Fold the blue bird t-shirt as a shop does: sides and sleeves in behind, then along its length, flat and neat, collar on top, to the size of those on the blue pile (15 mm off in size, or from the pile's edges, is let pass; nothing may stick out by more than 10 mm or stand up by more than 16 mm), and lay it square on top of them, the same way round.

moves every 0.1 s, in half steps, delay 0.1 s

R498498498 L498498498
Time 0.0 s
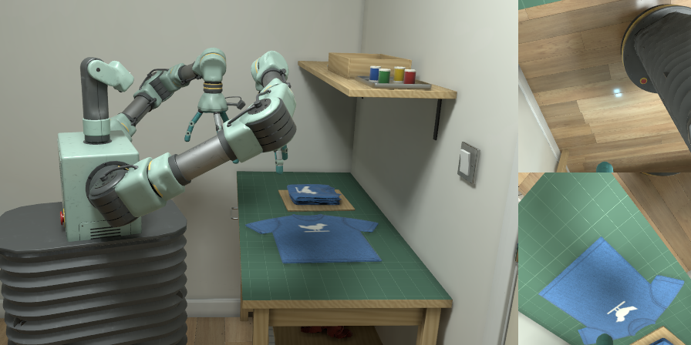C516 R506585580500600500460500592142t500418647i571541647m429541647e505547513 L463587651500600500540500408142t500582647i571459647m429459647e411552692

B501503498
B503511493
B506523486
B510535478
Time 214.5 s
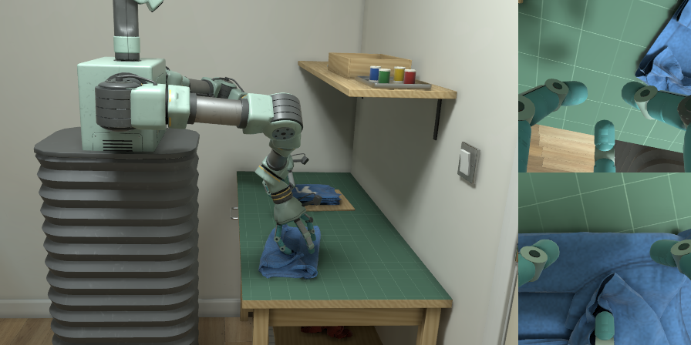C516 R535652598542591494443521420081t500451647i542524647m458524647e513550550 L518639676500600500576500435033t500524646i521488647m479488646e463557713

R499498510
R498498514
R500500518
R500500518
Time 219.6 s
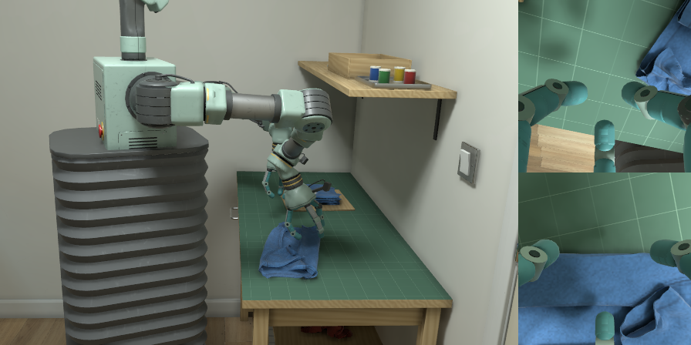C516 R542647613542591495444521420081t500451647i542524647m458524647e531548564 L518639676500600500576500435033t500524646i521488647m479488646e458561709

R501498476 L511498481 B500501508
R500498482 L506496485 B500501506
L501498490
hold
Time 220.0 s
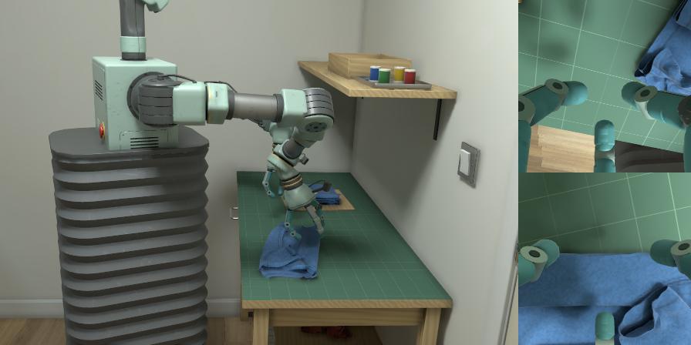C516 R542647613542591495443521420081t500451647i542524647m458524647e532548564 L518639676500600500576500435033t500524646i521488647m479488646e458561708

hold
R498498498
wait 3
R498496498
Re500504500 L498496498e504504499
Le504508499
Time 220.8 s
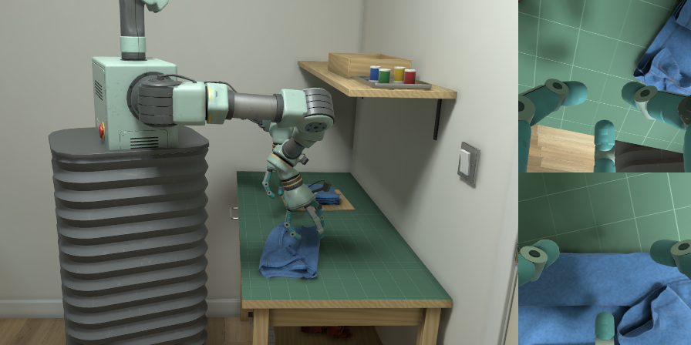C516 R542647613542591495443521420081t500451647i542524647m458524647e532548564 L518640675500600500576500435033t500524646i521488647m479488646e458561708

Re501508496 L498496498e504512501
Re501508496 Le502512502
R498494500e501510494 Le502514502
Re501512494 Le502518502
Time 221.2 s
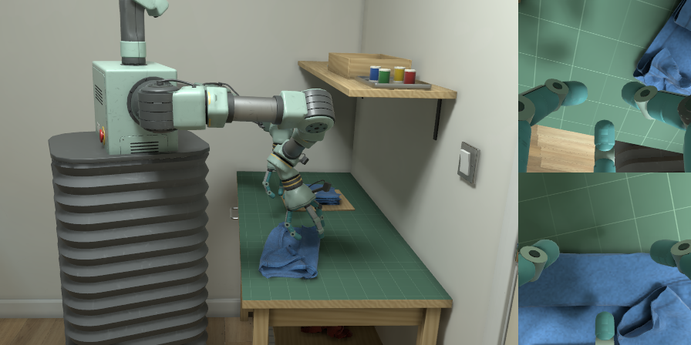C516 R542647613542591495444521420081t500451647i542524647m458524647e533549563 L518640675500600500576500435033t500524646i521488647m479488646e458563709

Re501512492 L498494500e504518503
Re501512492 Le504520503
R498496498e499514492 Le504520503
Re499514492 L498494498e504520503
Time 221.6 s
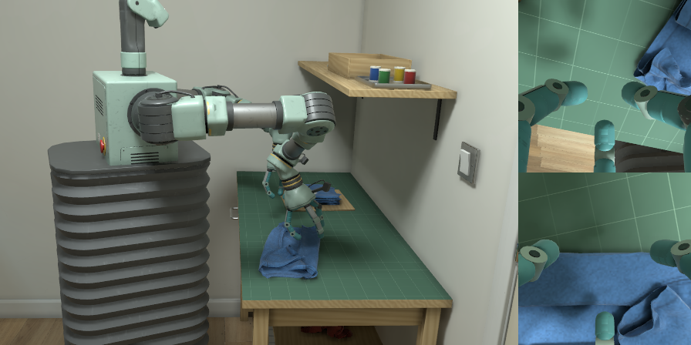C516 R542647613542591495444521420081t500451647i542524647m458524647e533550562 L518640676500600500576500435033t500524646i521488647m479488646e458566710

Re497516492 Le504522501
Re497516492 Le502524500
Re497516492 Le502522500
Re497516492 Le502520498
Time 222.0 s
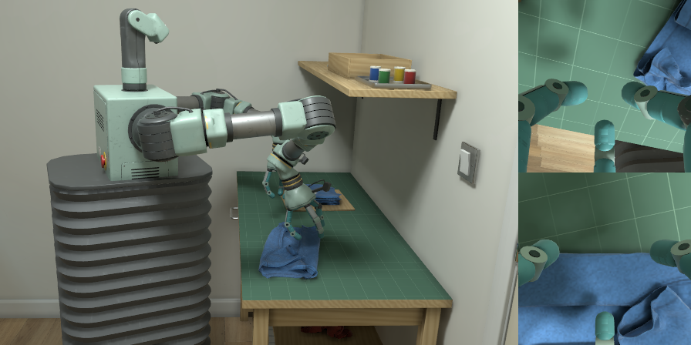C516 R542647613542591495444521420081t500451647i542524647m458524647e532552560 L518639675500600500576500435033t500524646i521488647m479488646e457569711

Re497516494 Le502518498
R498498498e497514494 Le502518498
Re495514495 L498498498e503516496
Re495514495 L498500498e503518496
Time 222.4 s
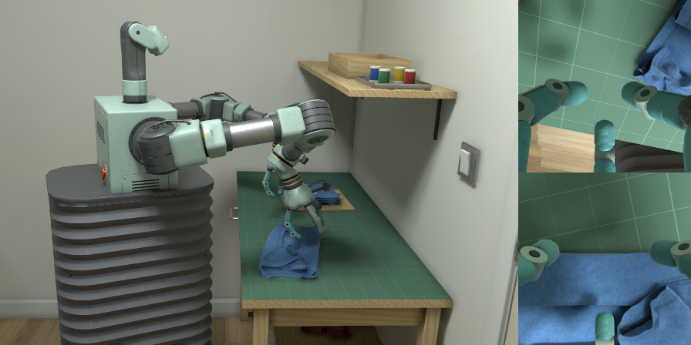C516 R542647613542591495444521420081t500451647i542524647m458524647e532554558 L518639675500600500576500435033t500524646i521488647m479488646e457572711

R498500500e497514495 Le503516496
Re498512498 Le503512496
hold
hold
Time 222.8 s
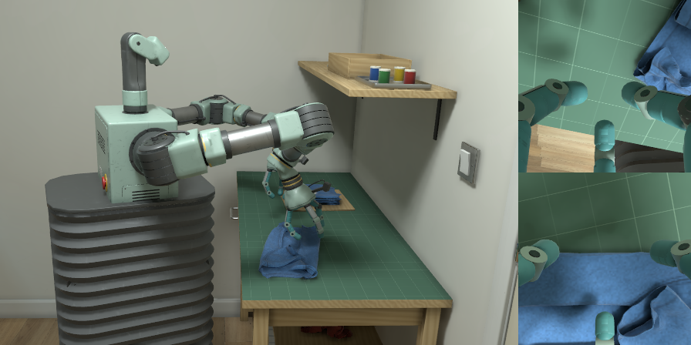C516 R542647613542591495444521420081t500451647i542524647m458524647e531556558 L518639675500600500576500435033t500524646i521488647m479488646e457574711

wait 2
Rt500501500i499500500m501500500 Lt500501500i501499500m499499500
R500498502500498502500t500509500i492495500m508495500 L498500498500496500500t500504500i504498500m496498500
R501494506499494504500t500512500i490494500m510494500 L499502494500490500500t500504500
R502492512499488506500t500512500i490494500m510494500 L497502492500482500500
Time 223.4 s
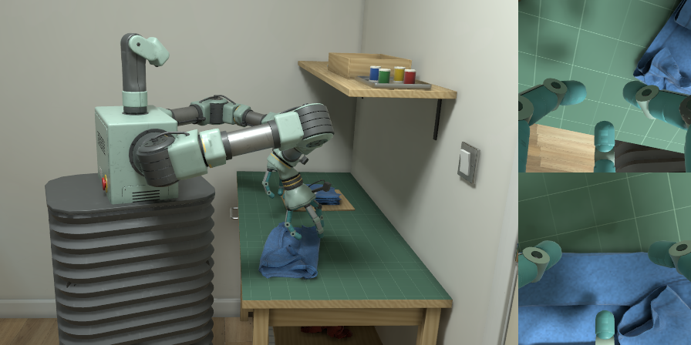C516 R542647613541591495444520420068t500458647i536521647m463521647e531556558 L518639675500600500578500437038t500527647i524486647m477486646e457574711

R506488517497484508500t500513500i489494500m511494500 L498504488500478500500
R507488523497480510500t500504499i496497499m504497499 L496504485500470500500
R508486527496478512500t500512496i485491495m515491495 L496508483500466500500
R508488531496474512500t500502500i498499500m502499500 L496508483500460500500
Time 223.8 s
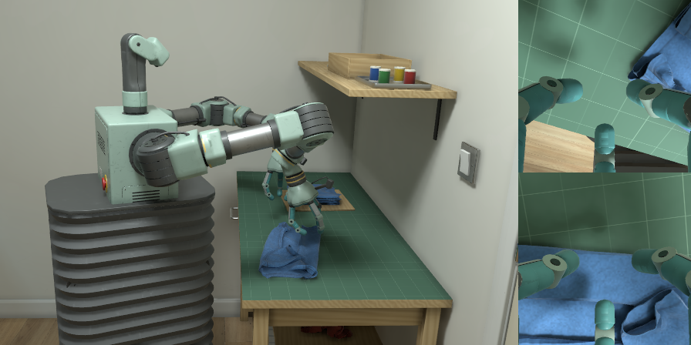C516 R544645617536593497452516414045t500469646i527515646m473515646e531555558 L518641673500600500587500450041t500528647i525486647m475486646e458576710

R510488532496472514500t500510498i489494497m511494497 L497508481500458500500
R510490532496472514500t500498502i503502502m497502502 L498508482500458500500
R510492534496472514500t500504499i494497498m506497498 L497508481500458500500
R508492533496474514500t500496501i504503502m496503502 L497508481500458500500
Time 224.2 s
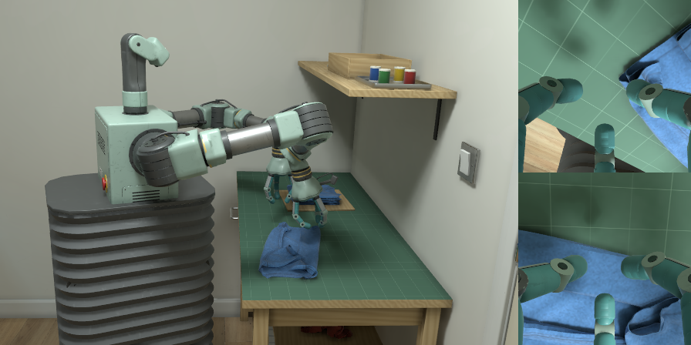C516 R545644623529596500466510407034t500474646i522512645m478513645e531555560 L518642670500600500596500473041t500528647i525486647m475486646e459578709

R508494533494472513500t500497501 L497508481500458500500
R508494533494472513500 L497508481500458500500
R508496533496472514500 L497508481500458500500
R508496533496474514500m499500500 L497508481500458500500
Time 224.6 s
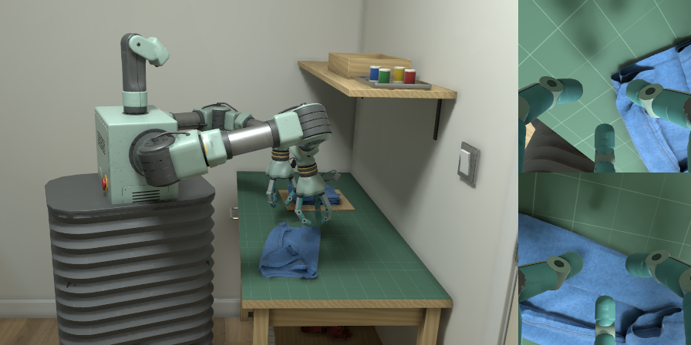C516 R547643630520598501483504402041t500472647i524514646m476515646e530557564 L517644667500600500600500501041t500528647i525486647m475486646e460581708

R508496533496474514500i501500500 L497508481500458500500
R508498533496472512500 L497508481500458500500
R506500533497472510500 L497508481500458500500
R506502533497474508500 L497508479500460500500
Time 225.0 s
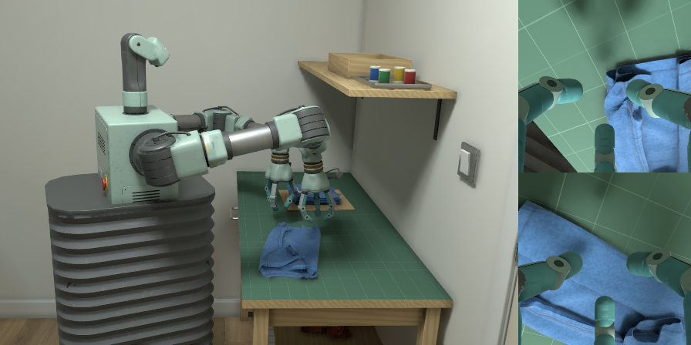C516 R548643635513599501497502400041t500471647i525514646m476514646e529559569 L517646664500600500597500523041t500528647i525486647m475486646e461584707

R506504533497474508500 L497506479500460500500
R506506533499474508500 L497508481500458500500
R506510533499474508500 L497508481500458500500
R505512535499474508500 L498508482500458500500
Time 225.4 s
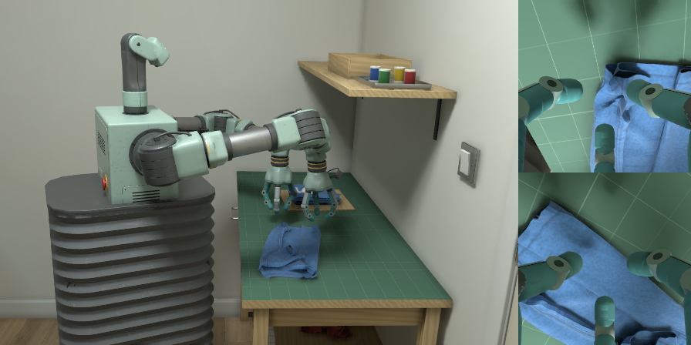C516 R549645641508600501513500401041t500471647i525514646m475514646e528563575 L517648662500600500589500547041t500528647i525486647m475486646e462587706

R506514533497476508500 L497508479500458500500
R504516533499476508500 L497506481500458500500
R504516533499476506500 L496506483502460500500
R502516529499478506500 L498506486500464500500
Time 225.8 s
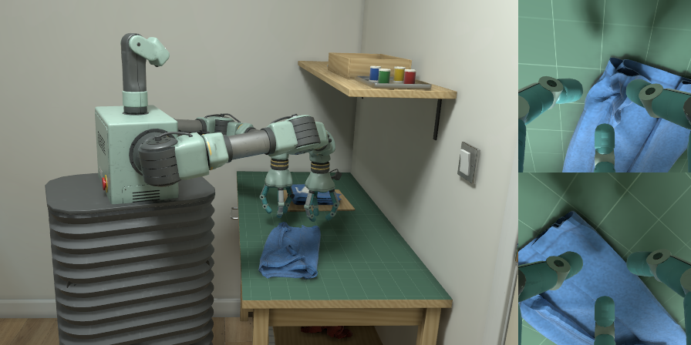C516 R550648648502600501529500404041t500471647i525514646m475514646e525568583 L517649658500600500572500569041t500528647i525486647m475486646e463590704

R503514525497480504500 L498506486500470500500
R500512516497486504500 L498504488500476500500
R500508512500490502500 L497502490500484500500
L499500494500490500500
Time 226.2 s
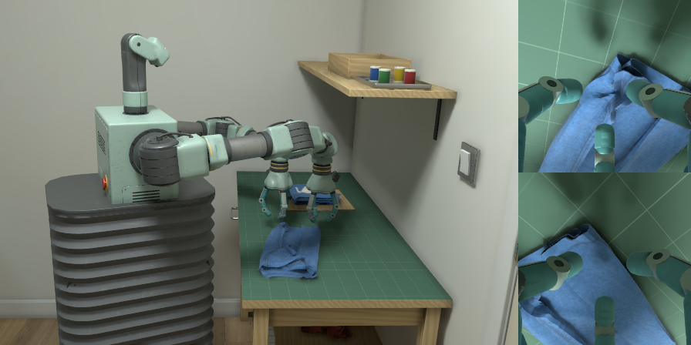C516 R551650651500600500536500407041t500471647i525514646m475514646e522572589 L517651657500600500563500578041t500528647i525486647m475486646e464592703

L499498496
R496498497500498500500
hold
hold
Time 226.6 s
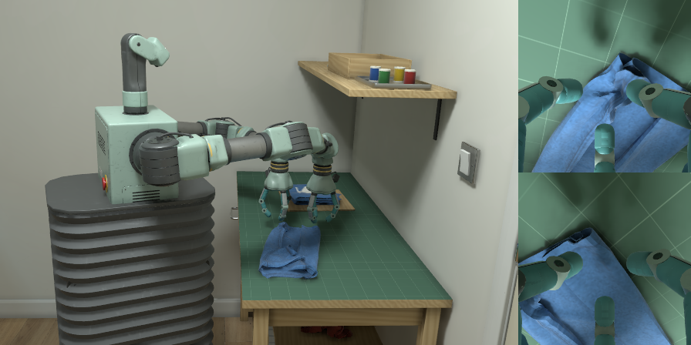C516 R551651652500600500538500407041t500471647i525514646m475514646e522573590 L517651656500600500561500579041t500528647i525486647m475486646e464592703

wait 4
L498498500
hold
hold
hold
R499500496 L498500498
R499504496 L498504498
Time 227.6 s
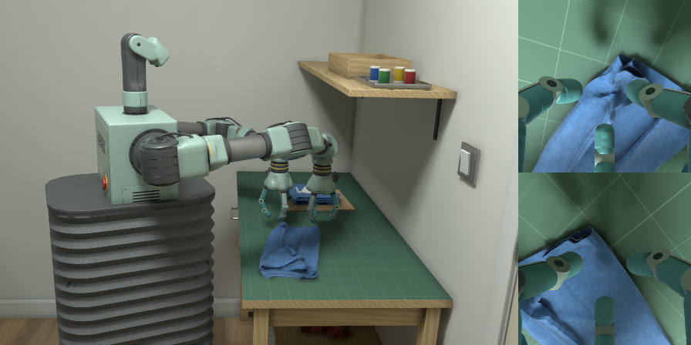C516 R551651652500600500538500407041t500471647i525514646m475514646e522573590 L517651657500600500561501579041t500528647i525486647m475486646e464593703

R499512496 L496512497
R499518496 L497518495
R499522496 L497522495
R499522494 L497522495
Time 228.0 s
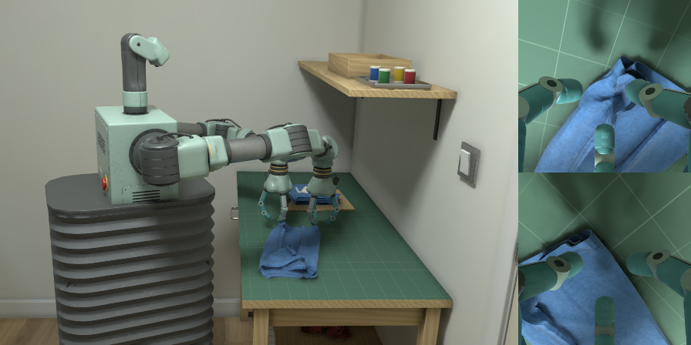C516 R551654652500600500538500407041t500471647i525514646m475514646e522575590 L516654656500600499561501579041t500528647i525486647m475486646e463594703

R499522494 L497522495
R499522494 L497522495e499528494
R499522494 L497522495e499526494
R497522494 L496522497
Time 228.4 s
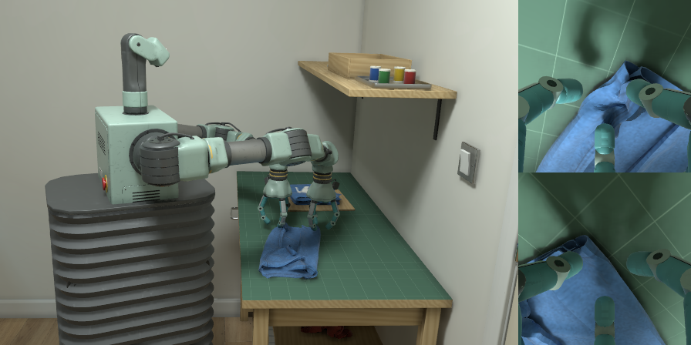C516 R551659651500600500538500407041t500471647i525514646m475514646e522578590 L516659656500600499561501579041t500528647i525486647m475486646e463598702

R497516494 L496518497
R497512495 L498512498
L498506498
hold
